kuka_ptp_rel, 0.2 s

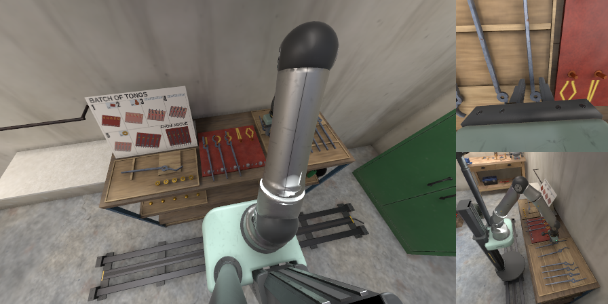R joints 12 32 -13 113 12 36 -37, 472 -185 50, 0 0 -100, -6 100 0, 28. Torso joints 508. Base. Camera 0 137 685, 52 -10 -85, -19 -98 0

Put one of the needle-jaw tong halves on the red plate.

PTP_REL {A1 0.38, A2 1.19, A3 0.45, A4 0.11, A5 0.37, A6 -1.31, A7 -0.31}
